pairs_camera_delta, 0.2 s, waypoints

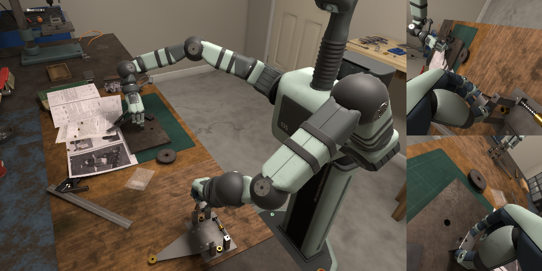R -237 -47 1062, 0 80 60, 34 57 -75, 14, tips 13 19 104, 12 55 105, 6 37 62, -8 34 55. L 1 180 715, -18 78 60, 37 62 -69, 11, tips 16 -30 105, 19 -54 104, 4 -53 102, -9 -33 55. Base. Camera 1544, 0 -80 -60

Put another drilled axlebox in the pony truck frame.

R: position x=+0 y=+0 z=+1 grip=-14 thumb thumb_x=+0 thumb_y=+5 thumb_z=-1 index index_x=+1 index_y=-6 index_z=-2 middle middle_x=+0 middle_y=+0 middle_z=-1 ring ring_x=+0 ring_y=+0 ring_z=+0 | L: position x=+1 y=-1 z=+2 rotation rx=-4.5 ry=+1.2 rz=-1.7 grip=-11 thumb thumb_x=+1 thumb_y=-30 thumb_z=-15 index index_x=-1 index_y=+14 index_z=-5 middle middle_x=+0 middle_y=+12 middle_z=-6 ring ring_x=+0 ring_y=+0 ring_z=+0 | base forward=+0 left=+0 turn_left=+0.0
